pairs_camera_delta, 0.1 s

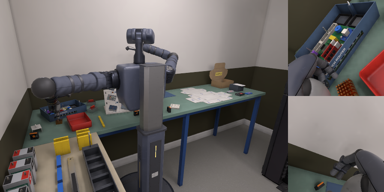R -77 -279 1573, -1 95 30, -18 -30 94, 29, tips 15 25 124, 24 69 125, 7 69 125, -10 40 66, -21 39 60. L -595 137 1153, -1 95 31, 40 28 -87, 28, tips 15 -17 124, 15 -77 126, 7 -43 74, -10 -40 66, -21 -39 59. Base. Camera 547, 1 -95 -31

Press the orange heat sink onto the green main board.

R: position x=+0 y=+0 z=+0 rotation rx=+0.0 ry=+0.1 rz=+0.0 thumb thumb_x=+0 thumb_y=+0 thumb_z=+0 index index_x=+1 index_y=+0 index_z=-1 ring ring_x=+0 ring_y=+0 ring_z=+0 little little_x=+0 little_y=+0 little_z=+0 | L: position x=-1 y=+10 z=+4 rotation rx=+0.0 ry=+1.0 rz=+0.3 grip=+4 thumb thumb_x=+0 thumb_y=+3 thumb_z=+0 index index_x=+0 index_y=-2 index_z=+0 middle middle_x=-1 middle_y=+0 middle_z=-1 ring ring_x=+0 ring_y=+0 ring_z=+0 little little_x=+0 little_y=+0 little_z=+0 | base forward=+0 left=+0 turn_left=+0.0
